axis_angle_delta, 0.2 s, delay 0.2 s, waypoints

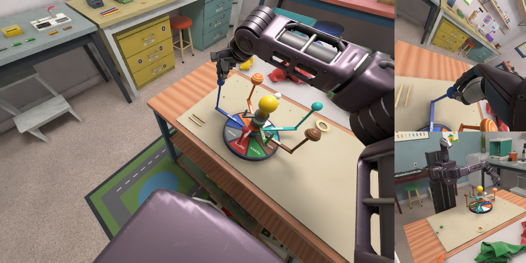R 489 221 192, 0 0 -100, 67 74 1, 5, tips 13 29 104, 20 46 105, 5 48 105, -8 34 55, -18 33 50. Base. Camera 106 41 511, 43 32 -85, 59 -80 0

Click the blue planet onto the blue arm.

position: -0.1 -0.1 -1.5; rotation: -0.42 0.76 0.49 0.7; gripper: 0.0; thumb: 0.0 0.5 -0.2; index: -0.1 -0.4 -0.2; middle: 0.0 -0.4 -0.2; ring: 0.0 0.0 -0.2; little: 0.0 0.0 -0.2
base: 0.0 0.0 0.0
